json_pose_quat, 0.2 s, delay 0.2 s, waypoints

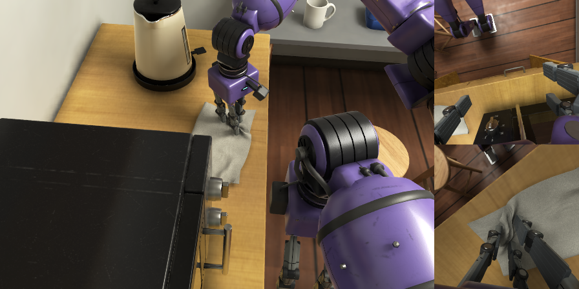R 534 -193 23, -5 -5 -100, 74 67 -7, 19. L 406 210 167, 0 0 -100, 0 100 0, 128. Camera 515 506 756, 5 -64 -77, -100 -10 1
{"right": {"position": [0.534, -0.193, 0.023], "rotation": [0.011, -0.405, -0.914, 0.031], "gripper": 0.019}, "left": {"position": [0.406, 0.210, 0.167], "rotation": [0.000, -0.001, 1.000, 0.000], "gripper": 0.128}}

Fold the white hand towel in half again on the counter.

{"right": {"position": [0.529, -0.196, 0.023], "rotation": [0.011, -0.404, -0.914, 0.030], "gripper": 0.030}}
